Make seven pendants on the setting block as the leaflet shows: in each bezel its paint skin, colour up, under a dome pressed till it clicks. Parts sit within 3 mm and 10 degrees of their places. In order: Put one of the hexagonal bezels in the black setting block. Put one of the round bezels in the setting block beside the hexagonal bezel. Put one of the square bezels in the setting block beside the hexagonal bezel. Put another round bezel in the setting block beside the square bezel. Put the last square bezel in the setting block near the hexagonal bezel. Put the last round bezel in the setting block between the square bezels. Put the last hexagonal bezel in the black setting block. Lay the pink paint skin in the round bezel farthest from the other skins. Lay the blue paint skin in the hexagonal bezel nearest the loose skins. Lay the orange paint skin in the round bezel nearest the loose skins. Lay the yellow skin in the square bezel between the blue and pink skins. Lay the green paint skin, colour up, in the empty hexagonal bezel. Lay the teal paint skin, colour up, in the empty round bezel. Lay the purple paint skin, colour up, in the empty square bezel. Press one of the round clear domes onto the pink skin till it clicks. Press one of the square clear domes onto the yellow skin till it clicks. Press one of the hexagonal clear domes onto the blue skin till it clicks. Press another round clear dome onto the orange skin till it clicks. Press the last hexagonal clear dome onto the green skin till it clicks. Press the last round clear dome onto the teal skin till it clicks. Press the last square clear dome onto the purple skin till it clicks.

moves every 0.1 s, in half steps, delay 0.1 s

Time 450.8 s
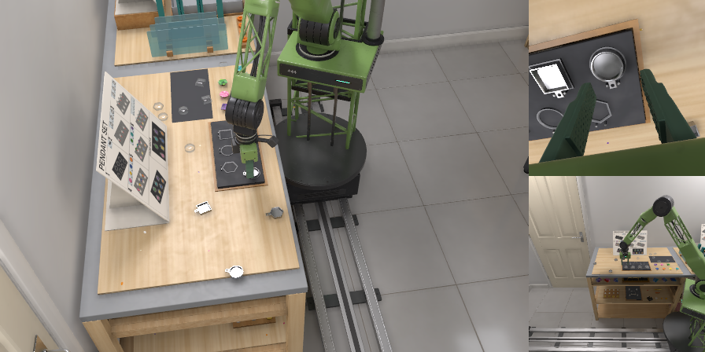C549 R476826544500600500516500401052e503674611

R413500419500480500500
R413506419500480500500
R415518421500480500500
R423530427499480501500
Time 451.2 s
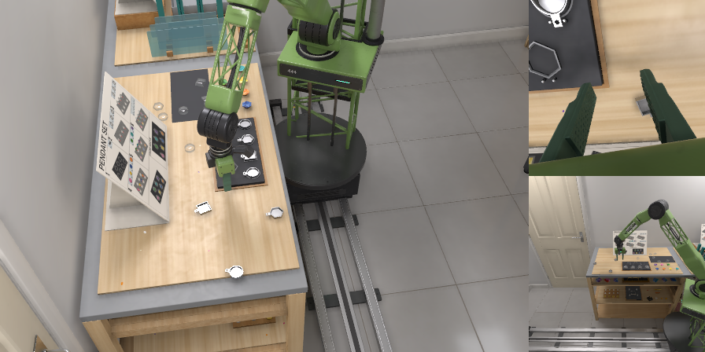C549 R457825527500600501531501405052e493684604

R443528446497484500500
R465520467497490500500
R484510485499496501500
R496504496
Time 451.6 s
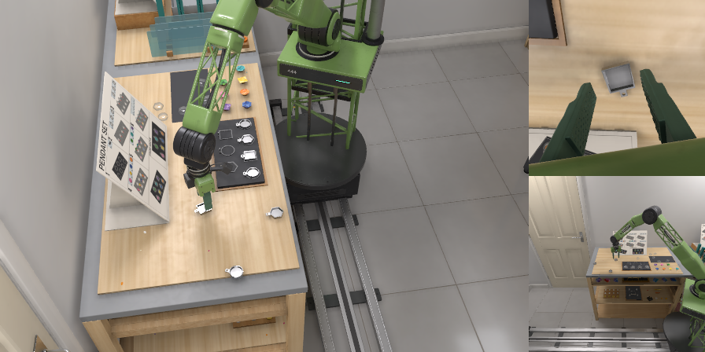C549 R443830515501600500542500409052e484695596

hold
hold
R499518501
R499536501500498500500
